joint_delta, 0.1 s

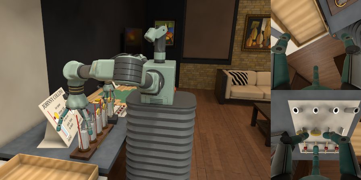R joints 100 61 -121 92 -108 81 -53, 482 -421 100, -1 0 -100, -50 -86 0, 46, tips 0 -31 146, 27 15 146, -26 15 146. L joints 1 110 0 124 -102 96 -87, 320 438 272, 0 0 -100, 0 -100 0, 142, tips 0 82 147, 71 -41 147, -71 -41 147. Torso joints 437. Base. Camera -93 1225 670, 20 -94 -26, -98 -21 1

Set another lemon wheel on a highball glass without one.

R494500501499498492504501t500500500i499499500m500500500 L501500499500500500500500 B500500500
